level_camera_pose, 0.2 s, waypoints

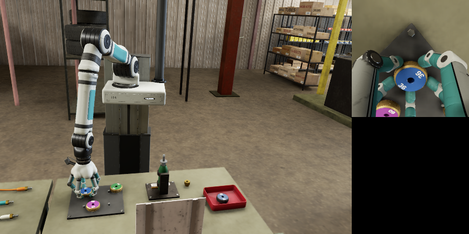R -350 763 1035, -1 100 0, 99 1 13, 52, tips 0 -33 146, 32 -10 146, 20 28 146, -21 28 146, -32 -10 146. Base. Camera 786, 2 35 94, 100 -6 0
R412691509499600500599501513052t500500500i500500500m500500500r500500500l500500500 B500500500

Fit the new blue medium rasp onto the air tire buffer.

R413691509499600500599501513036t500511496i485505494m491488495r509488495l515505494
